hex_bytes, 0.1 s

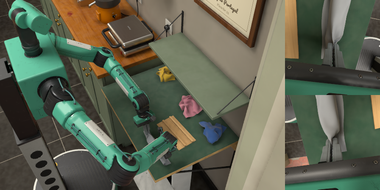R 29 1459 940, -12 97 23, 89 1 45, 3. L -48 1454 1097, 12 97 -23, -89 0 -45, 3. Base. Camera 1504, -4 72 69, 100 5 0

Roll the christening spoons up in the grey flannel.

7EC7B0835800800800FFF7EC84682A800800800FA9800800800
